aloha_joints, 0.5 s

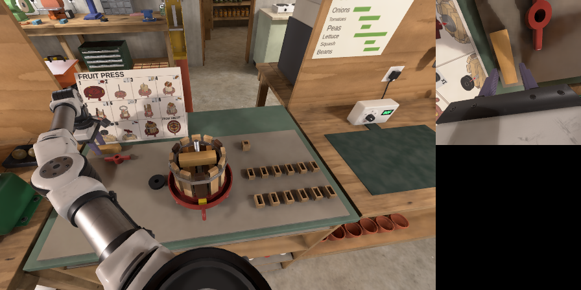R joints -51 90 92 34 89 89 106, 827 398 923, 0 0 -100, -100 -3 0, 45. Torso joints 676. Base. Camera 250 -11 1469, 69 -10 -72, -14 -99 0
[-0.889, 1.565, 1.603, 0.587, 1.547, 1.549, 1.845, 0.41, 0.676, 0.000, 0.000, 0.000]

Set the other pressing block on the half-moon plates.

[-0.890, 1.576, 1.600, 0.590, 1.543, 1.559, 1.843, 0.15, 0.676, 0.000, 0.000, 0.000]
